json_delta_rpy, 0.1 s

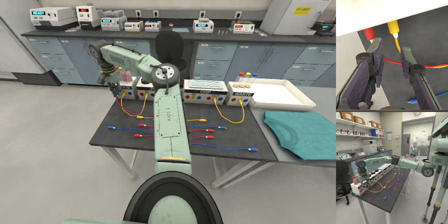R 754 354 84, 0 0 -100, -28 -96 0, 24. Base. Head 5 47. Camera 235 7 510, 68 6 -73, 9 -100 0

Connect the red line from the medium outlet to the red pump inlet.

{"arm": {"position": {"x": -7.1, "y": -14.1, "z": 0.1}, "rotation": {"roll": 0.0, "pitch": -0.1, "yaw": -4.0}}}
